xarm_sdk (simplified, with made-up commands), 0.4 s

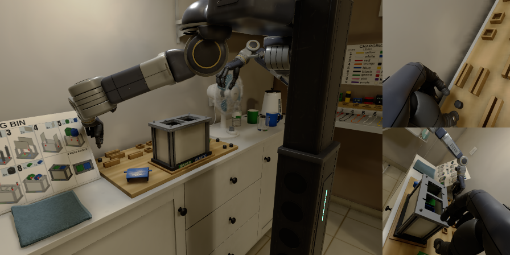R 353 -243 337, 8 27 -96, 22 93 28, 30, tips 15 24 124, 22 69 125, 4 69 125, -13 70 121, -27 72 109. L 645 274 116, 1 -3 -100, -83 56 -2, 17, tips 15 -24 125, 15 -69 126, 6 -43 75, -10 -40 66, -21 -39 59. Base. Camera -317 658 449, 69 -67 -27, -70 -71 -2
right.set_servo_cartesian([352.6, -243.3, 337.3, 163.7, 0.8, 166.6])
right.set_gripper_position(270)
right.move_thumb(15.2, 23.9, 124.0)
right.move_index(21.5, 69.4, 125.4)
right.move_middle(4.1, 69.3, 124.9)
right.move_ring(-12.6, 69.9, 121.2)
right.move_little(-27.5, 71.7, 109.4)
left.set_servo_cartesian([645.4, 273.7, 116.3, -178.6, -1.2, -124.2])
left.set_gripper_position(150)
left.move_thumb(14.8, -24.3, 124.6)
left.move_index(15.5, -69.1, 125.6)
left.move_middle(6.3, -43.2, 74.6)
left.move_ring(-9.6, -39.9, 65.7)
left.move_little(-21.3, -39.1, 59.3)
base.move(0.0, 0.0, 0.0)

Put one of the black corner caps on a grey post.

right.set_servo_cartesian([341.9, -287.0, 354.8, 161.9, 0.0, 162.1])
right.set_gripper_position(268)
right.move_thumb(15.1, 24.5, 123.8)
right.move_middle(4.1, 69.4, 124.9)
right.move_ring(-12.5, 70.0, 121.2)
right.move_little(-27.7, 71.3, 109.4)
left.set_servo_cartesian([677.1, 272.2, 85.0, -180.1, -0.2, -120.2])
left.set_gripper_position(152)
left.move_thumb(15.0, -24.7, 124.8)
left.move_index(15.4, -69.0, 125.6)
left.move_middle(6.3, -43.4, 75.1)
left.move_ring(-9.7, -40.4, 65.7)
left.move_little(-21.0, -39.1, 59.2)
base.move(0.0, -0.1, 0.0)
